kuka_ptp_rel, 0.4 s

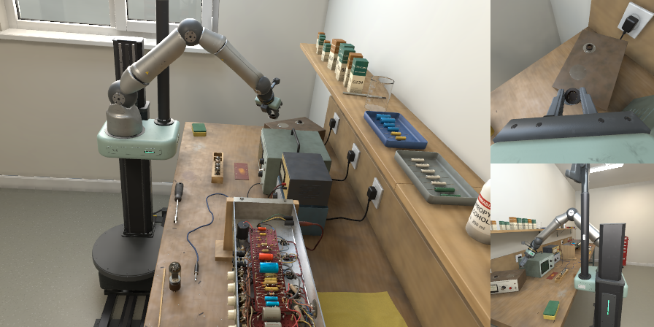R joints -85 39 12 92 48 33 91, -108 647 192, -53 37 -77, 58 82 -1, 29. Torso joints 527. Base. Camera 1646 372 906, -87 8 -49, 5 100 8

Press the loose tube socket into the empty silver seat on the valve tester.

PTP_REL {A1 -0.63, A2 2.19, A3 -0.63, A4 -3.17, A5 -0.71, A6 0.63, A7 1.12}
GRIP(19.8)
